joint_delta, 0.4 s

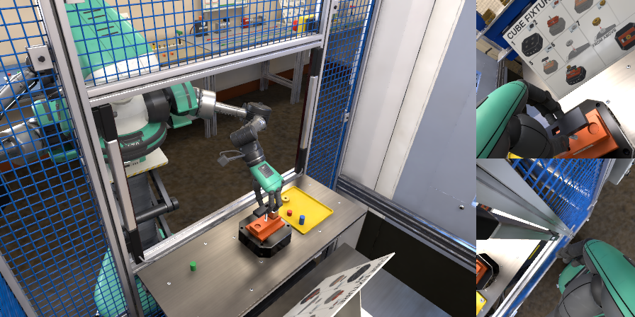R joints 107 58 -32 139 -58 108 -7, 281 -106 378, 18 79 -58, 35 -60 -72, 96, tips 15 -12 123, 21 106 124, 4 106 125, -13 107 122, -28 104 102. L joints 68 60 -49 118 48 -87 54, 544 247 145, 2 4 -100, -99 -15 -2, 20, tips 15 -29 124, 24 -63 125, 7 -64 125, -10 -43 56, -22 -42 51. Torso joints 192. Base. Camera 1100 -258 821, -67 48 -56, 57 82 2

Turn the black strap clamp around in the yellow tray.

L486516512505513525507485t503473490i497515495m499513495r500500499l501500500 B500500500
